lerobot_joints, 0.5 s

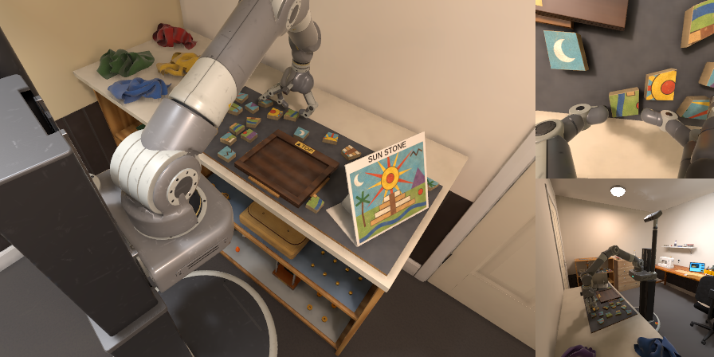R joints -13 57 14 72 -27 60 -93, 686 262 839, -1 5 -100, -25 97 5, 46, tips 0 -36 158, 30 125 157, 0 34 160, -30 125 157. Torso joints 764. Base. Camera -64 -411 1570, 46 49 -74, 75 -66 3
{"j1.pos": -13.3, "j2.pos": 57.5, "j3.pos": 14.0, "j4.pos": 72.0, "j5.pos": -27.5, "j6.pos": 60.2, "j7.pos": -92.9, "grip.pos": 30, "thumb_x.pos": 0.0, "thumb_y.pos": -35.6, "thumb_z.pos": 158.0, "index_x.pos": 30.3, "index_y.pos": 125.0, "index_z.pos": 156.6, "middle_x.pos": 0.0, "middle_y.pos": 33.9, "middle_z.pos": 160.1, "ring_x.pos": -30.3, "ring_y.pos": 125.0, "ring_z.pos": 156.6, "t1.pos": 764.0, "forward.pos": 0.0, "left.pos": 0.0, "turn_left.pos": 0.0}

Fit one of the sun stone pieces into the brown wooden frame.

{"j1.pos": -13.2, "j2.pos": 58.5, "j3.pos": 14.0, "j4.pos": 72.1, "j5.pos": -27.3, "j6.pos": 58.7, "j7.pos": -92.4, "grip.pos": 23, "thumb_x.pos": 0.0, "thumb_y.pos": -30.0, "thumb_z.pos": 157.7, "index_x.pos": 30.3, "index_y.pos": 125.1, "index_z.pos": 156.8, "middle_x.pos": 0.0, "middle_y.pos": 26.6, "middle_z.pos": 159.9, "ring_x.pos": -30.3, "ring_y.pos": 125.1, "ring_z.pos": 156.8, "t1.pos": 764.0, "forward.pos": 0.0, "left.pos": 0.0, "turn_left.pos": 0.0}
